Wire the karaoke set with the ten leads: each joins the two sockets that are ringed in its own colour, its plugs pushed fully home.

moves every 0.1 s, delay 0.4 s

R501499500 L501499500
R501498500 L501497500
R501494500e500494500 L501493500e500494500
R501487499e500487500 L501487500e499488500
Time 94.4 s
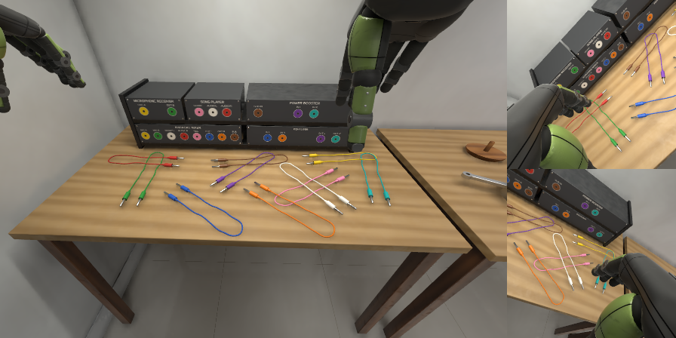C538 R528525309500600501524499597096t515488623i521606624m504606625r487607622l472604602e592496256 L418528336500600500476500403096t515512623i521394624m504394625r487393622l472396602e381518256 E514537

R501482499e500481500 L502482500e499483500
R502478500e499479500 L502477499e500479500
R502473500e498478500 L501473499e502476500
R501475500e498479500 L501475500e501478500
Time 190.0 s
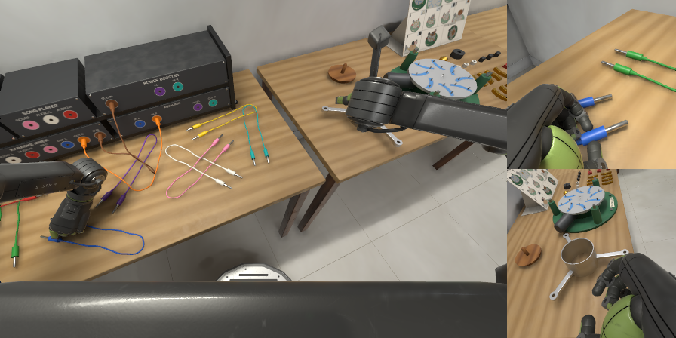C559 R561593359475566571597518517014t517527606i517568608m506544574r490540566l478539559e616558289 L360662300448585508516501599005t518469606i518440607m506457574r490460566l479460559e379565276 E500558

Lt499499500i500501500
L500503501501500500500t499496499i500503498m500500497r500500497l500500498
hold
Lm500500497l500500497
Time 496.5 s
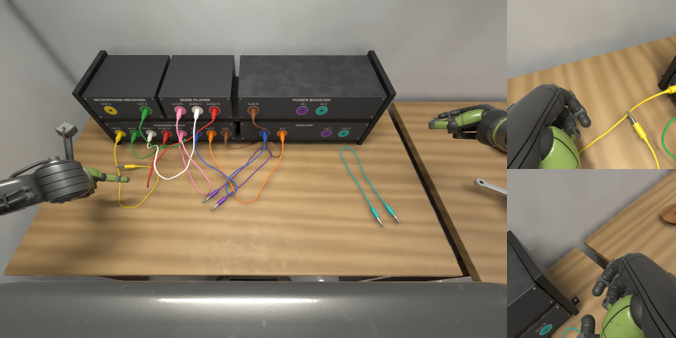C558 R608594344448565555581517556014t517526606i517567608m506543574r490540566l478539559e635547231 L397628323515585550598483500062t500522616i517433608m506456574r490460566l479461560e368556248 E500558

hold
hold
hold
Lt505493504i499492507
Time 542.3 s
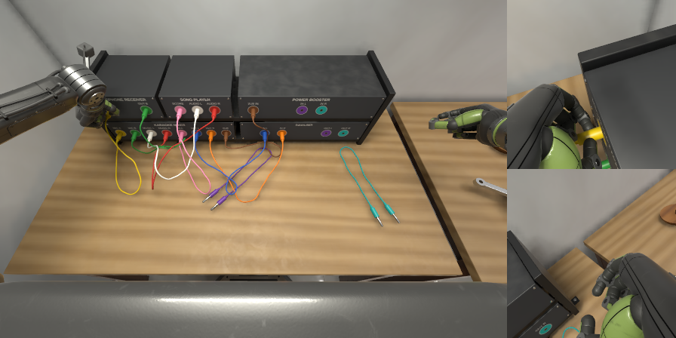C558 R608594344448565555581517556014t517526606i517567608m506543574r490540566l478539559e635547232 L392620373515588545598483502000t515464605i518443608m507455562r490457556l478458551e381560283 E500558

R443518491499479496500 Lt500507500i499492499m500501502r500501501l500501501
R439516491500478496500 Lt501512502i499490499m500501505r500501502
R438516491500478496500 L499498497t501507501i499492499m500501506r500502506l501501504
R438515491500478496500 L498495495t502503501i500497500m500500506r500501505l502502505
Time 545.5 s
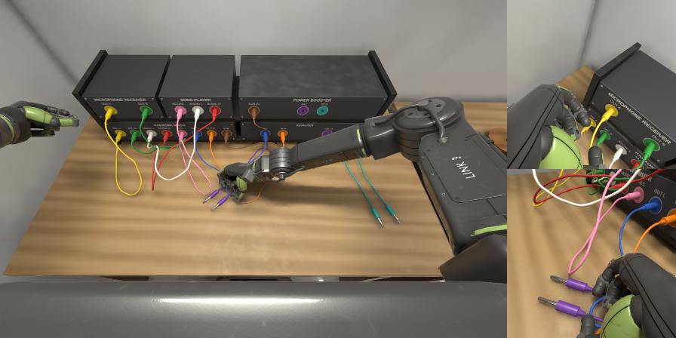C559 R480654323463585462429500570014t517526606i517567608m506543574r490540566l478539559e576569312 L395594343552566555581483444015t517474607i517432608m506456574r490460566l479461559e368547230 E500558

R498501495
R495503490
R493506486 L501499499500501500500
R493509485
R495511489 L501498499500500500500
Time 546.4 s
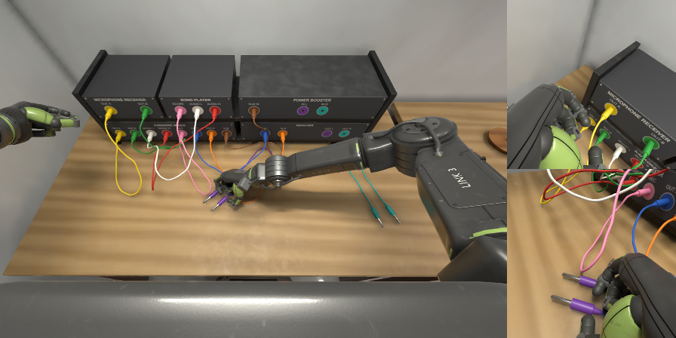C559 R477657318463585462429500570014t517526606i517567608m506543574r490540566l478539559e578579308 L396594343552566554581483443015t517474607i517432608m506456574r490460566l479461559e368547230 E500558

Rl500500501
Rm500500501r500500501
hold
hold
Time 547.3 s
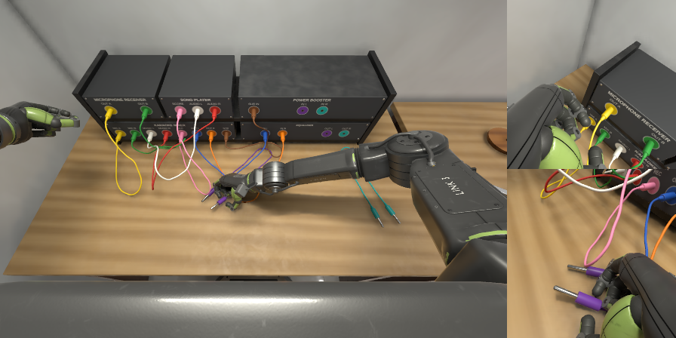C559 R476660318462585464430499571014t517526606i517567608m506543574r490540566l479539559e577583307 L395594343552566554581483444015t517474607i517432608m506456574r490460566l479461559e368547230 E500558

Ri501495500
Rt500503500i500495500
Rt500498500i500495500
Rt500500499i500499499
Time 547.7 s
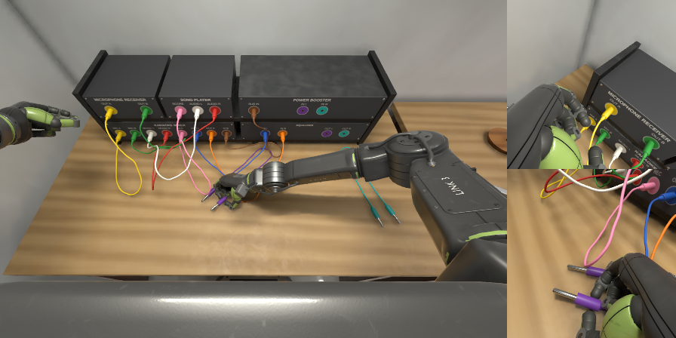C559 R476660318462585464430499571006t518531606i518561608m506543574r490540566l479539559e577583307 L395594343552566554581483444015t517474607i517432608m506456574r490460566l479461559e368547230 E500558

Rt500504498i501496498m500500498r500500499l500501499
Rm500500497r500500497l501500497
R502503497m500500497
Rt500504499m500500497r500500497l500500497
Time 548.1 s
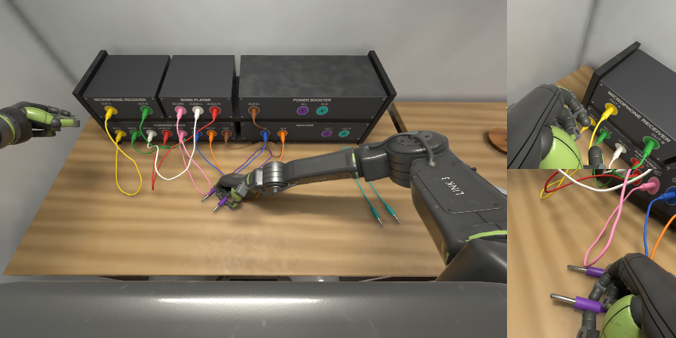C559 R476660318462585464430499571003t518532607i518557608m506543574r490540566l479539559e577583307 L395594343552566554581483444015t517474607i517432608m506456574r490460566l479461559e368547230 E500558

Ri500496498m500500497r500500497
Rm500500497l500500498
Rm500500497r500500497l500501498
hold
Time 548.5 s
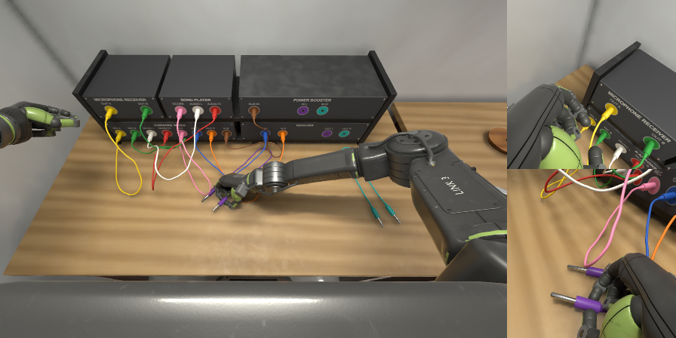C559 R476660318462585463430499571002t518533606i519557608m506543571r490540563l479539557e577583307 L395594343552566554581483444015t517474607i517432608m506456574r490460566l479461559e368547230 E500558

R502502497t501510495i502489495m500501498r499501499
R502500498t503521487i505480486r499502499
R501495498t504530478i507473477l500501499
R500488498t505531477i507472476m500501498r500501498l500501498
R500480497500501501500r500501498
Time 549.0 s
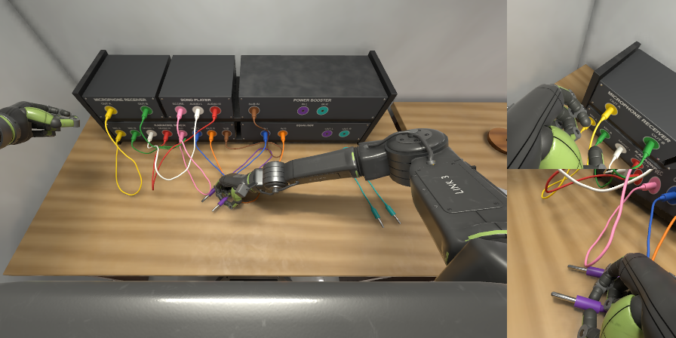C559 R476660317462585463429500571002t518534606i518557608m506543567r490540559l479540554e577582307 L396594343552566554581483444015t517474607i517432608m506456574r490460566l479461559e368547230 E500558

R499472494499501503500t504527481i506474479m500500497r500501498l500501498
R498465491497501504500t504523485i506476483m500500497r500501498l500501498
R497459489495502505500t503520488i505479486r500501498e511486502
R496457487495502505500t503516491i504482490m500501498r500501498l500501498e511487501
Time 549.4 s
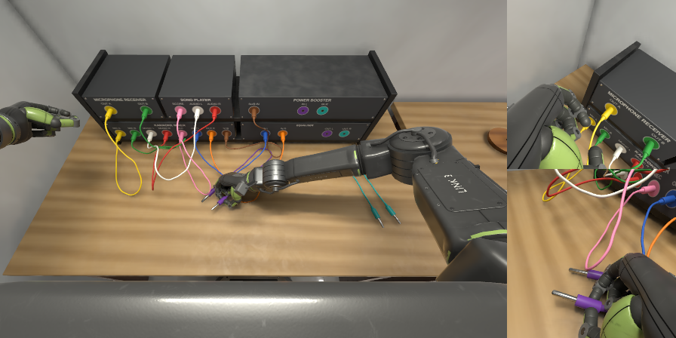C559 R476657317463585463429500571000t517536605i519556607m506545565r490542558l478541553e578581307 L396594343552566554581483444015t517474607i517432608m506456574r490460566l479461559e368547230 E500558

R497459487496502505500t502515492i504483490l500500499e510489500
R498464489497502504500e509490500
R499475491497501503500t503519488i505480486m500500501r500500501e505494500
R499485494498500502500t502516491i504483489
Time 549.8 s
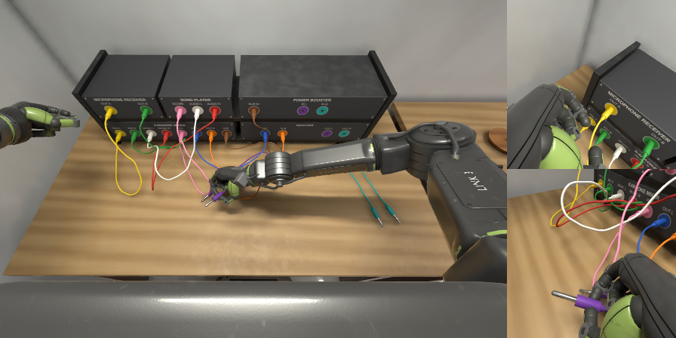C559 R474641313456580460431499573000t517536606i518556608m506545562r490543556l478542551e583577307 L395594343552566554581483444015t517474607i517432608m506456574r490460566l479461559e368547230 E500558

R500493497499500501500l501500501
hold
hold
R500491498499500501500
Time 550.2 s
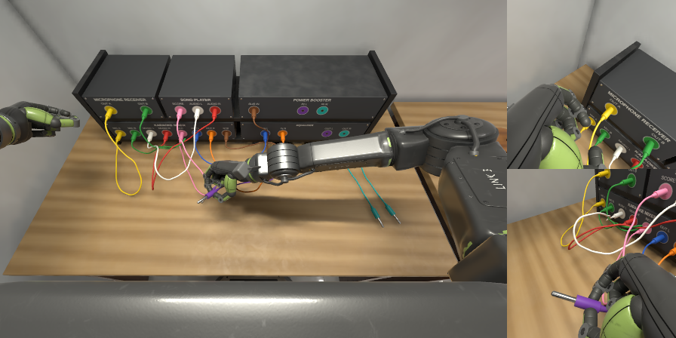C559 R473628309452576457433499574001t517535606i518556609m506546562r490543555l478542550e587574306 L395594343552566554581483444015t517474607i517432608m506456574r490460566l479461559e368547230 E500558

R500480497498501503500
R500465495497502505500
R499452492495503506500
R498443491494503507500
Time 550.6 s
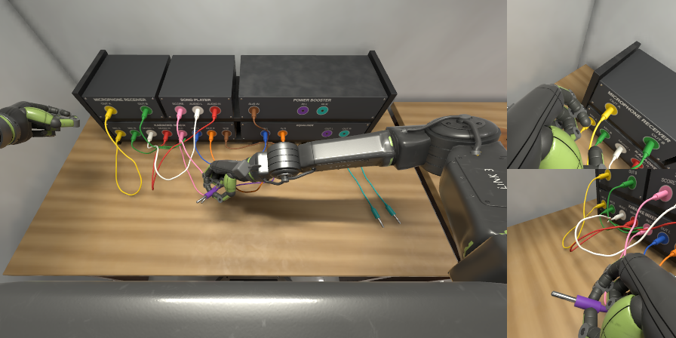C559 R473627308451575456433500574001t517535606i518556609m506546562r490543556l478542551e588574306 L395594343552566554581483444015t517474607i517432608m506456574r490460566l479461559e368547230 E500558

R498440491494503507500
R498439491494503507500e506478502
R497440491494503508500t503519489i505480487e505478502
R497440491494503508500t503522486i505478484e503480502
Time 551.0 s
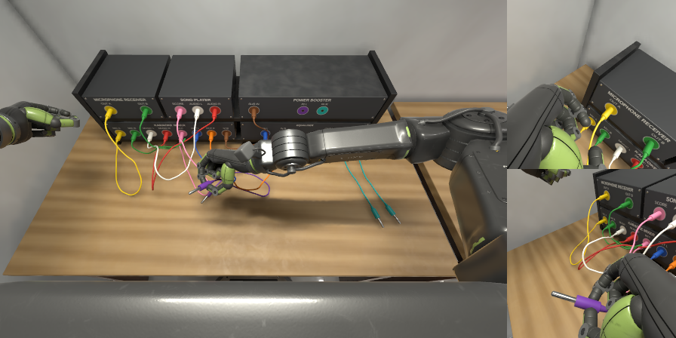C559 R472613307445570454435499576001t517535606i518556609m506546562r490543556l478542551e591569306 L395594343552566554581483444015t517474607i517432608m506456574r490460566l479461559e368547230 E500558

R498440491494503508500e501480502
R498439490494503508500t502518490i504482488r500500499e501479502
R498439490494503509500t503520487i505479485e499479502 Le500502500
R498439491495503509500t504523485i506477482
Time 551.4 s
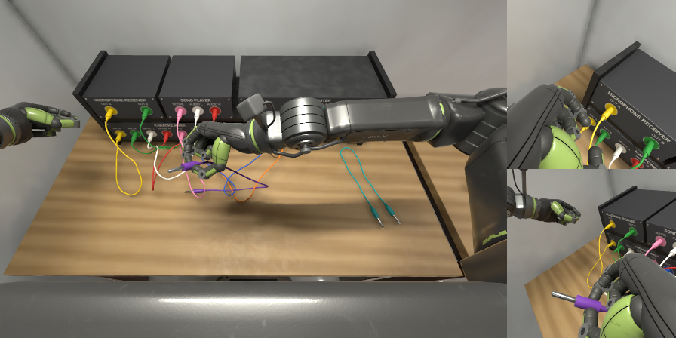C559 R470583302435558451440499580001t517535606i518556609m506546562r490543556l478542551e594561307 L395595343552566554581483444015t517474607i517432608m506456574r490460566l479461559e368547230 E500558

R498440491495503508500t504526482i506475479
R498438490495503508500t505528479i507473476
R498440491494503509500t506530476i508471473
R498443492495503509500e493477501
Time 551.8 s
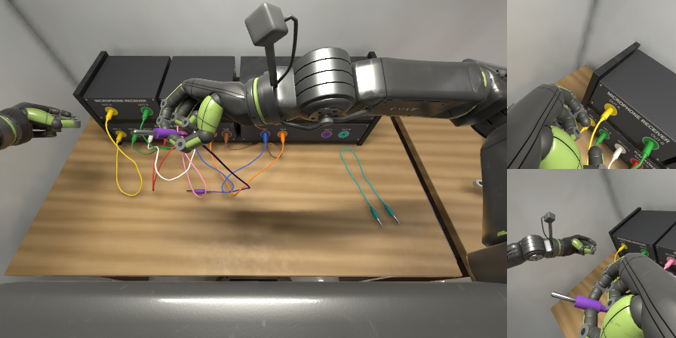C559 R469560299427546450443499582001t517535606i519556609m506546562r490543556l478542551e594552307 L395595343552566554581483443015t517474607i517432608m506456574r490460566l479461559e368547230 E500558

R498448492496503508500e493476500
R499460493497502506500t505529478i508470474
R500474495498501504500
R501487498
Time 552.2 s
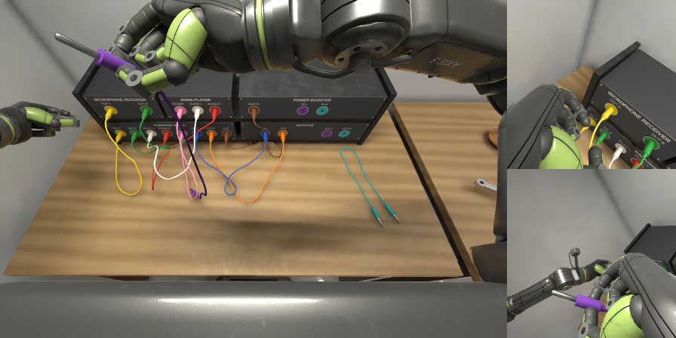C559 R467529295419531450448500585000t518536605i518557608m506546562r490543555l478542551e592542308 L395594343552566554581483444015t517474607i517432608m506456574r490460566l479461559e368547230 E500558

hold
R502499499t504527480i508468473
hold
hold
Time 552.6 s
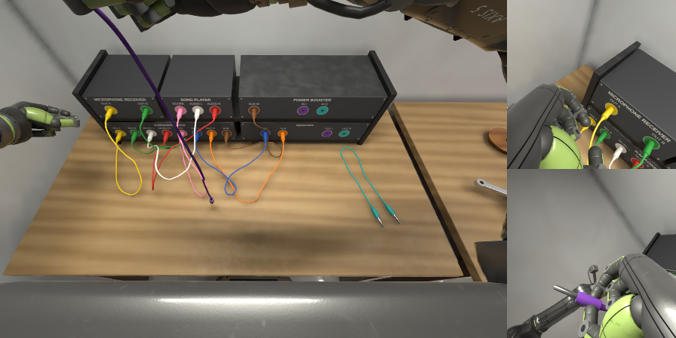C559 R466514293416523451450500586000t519538605i518558608m506546562r490543555l478542551e589533308 L396594343552566554581483444015t517474607i517432608m506456574r490460566l479461559e368547230 E500558

hold
hold
hold
hold
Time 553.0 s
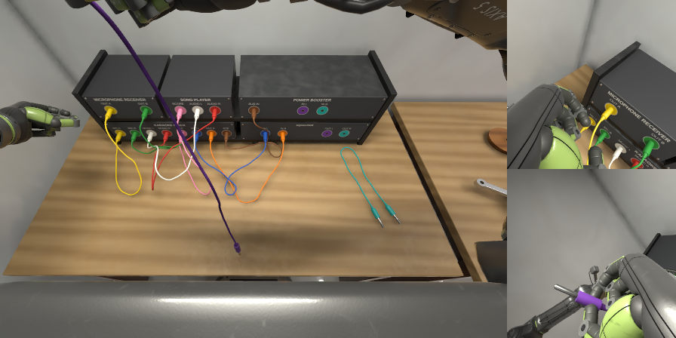C559 R466513293416522451450500586000t519539605i518559608m506546562r490543555l478542551e589533308 L395594343552566554581483444015t517474607i517432608m506456574r490460566l479461559e368547230 E500558

hold
Ri508468472
hold
hold
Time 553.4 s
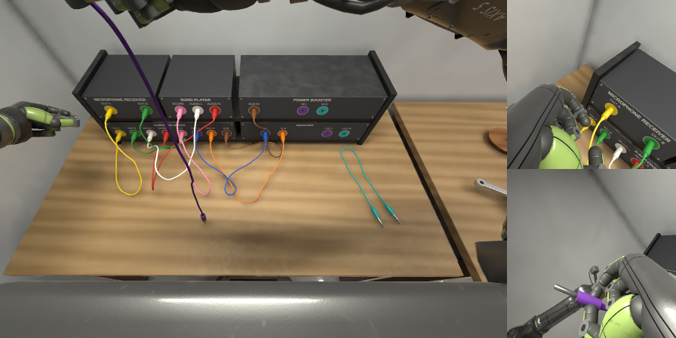C559 R466513293416522451450500586000t518539605i518559608m506546562r490543555l478542551e589533308 L395594343552566554581483444015t517474607i517432608m506456574r490460566l479461559e368547230 E500558

hold
hold
hold
hold
